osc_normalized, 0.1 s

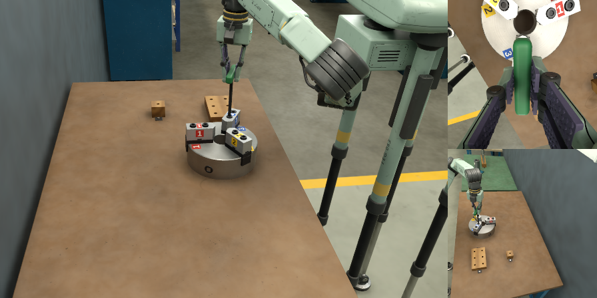R 523 -45 1068, 0 0 -100, 93 -37 0, 17. Base. Camera 745 1013 1544, -16 -82 -55, -99 16 5

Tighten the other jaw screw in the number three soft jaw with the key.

[0.004, 0.000, -0.006, 0.000, 0.000, 0.000, 1.00, 0.000, 0.000, 0.000]
